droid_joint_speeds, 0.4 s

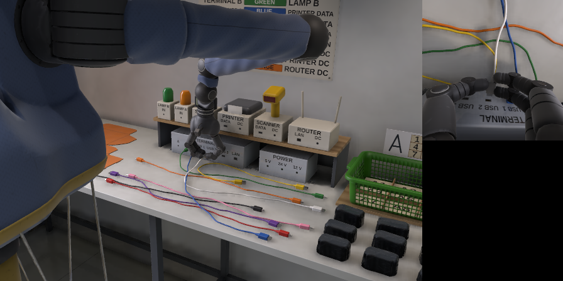R joints 85 32 -105 97 -65 -11 62, 793 -114 39, 13 9 -99, -3 100 8, 8, tips 0 -19 159, 15 10 159, -15 13 161. Torso joints 779. Base. Camera -550 -763 662, 85 39 -35, 42 -91 0

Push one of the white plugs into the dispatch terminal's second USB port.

[-0.01, -0.01, 0.00, -0.03, 0.01, 0.01, -0.02, 1.00, 0.000, 0.000, 0.000, 0.000, 0.000, 0.000, 0.000, 0.000, 0.000, 0.000, 0.000, 0.000, 0.000]
